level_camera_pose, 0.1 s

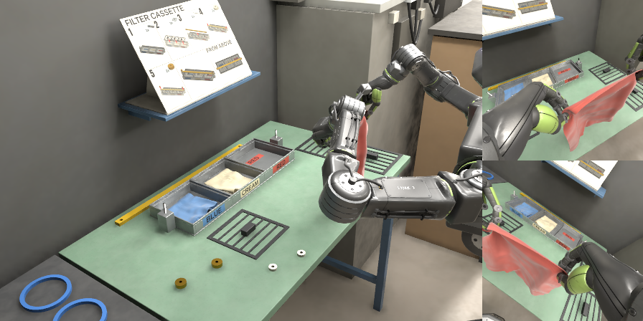R 371 639 1432, -10 98 -18, -88 0 48, 0, tips 15 45 121, 23 56 124, 6 54 123, -10 43 56, -22 42 51. L 247 651 1272, 33 88 33, 72 0 -69, 0, tips 16 -44 122, 24 -57 125, 5 -56 124, -10 -43 56, -22 -42 51. Base. Camera 915, -2 48 88, 100 5 0
R593660608490598482412500548000t500500500i500500500m500500500r500500500l500500500 L562663568533588533572500431000t500500500i500500500m500500500r500500500l500500500 B500500500

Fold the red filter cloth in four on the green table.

Rt503518491i499490496m499491496r499500500 L561663568t502479490i498511496m500511495
